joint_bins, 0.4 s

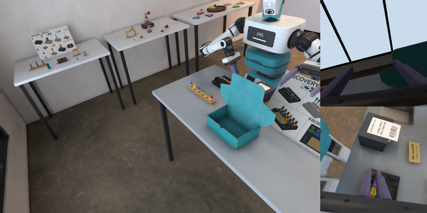R joints 53 28 -55 128 -103 94 -9, 310 3 75, -5 45 -89, 99 11 0, 13. L joints -7 52 49 131 -120 67 4, 481 472 308, 97 3 -23, 0 -99 -12, 128. Torso joints 342. Base. Camera 1302 870 875, -31 -72 -61, -86 49 -14

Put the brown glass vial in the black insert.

124 130 125 128 123 124 125 1 128 128 128 128 128 128 128 255 128 128 128 128
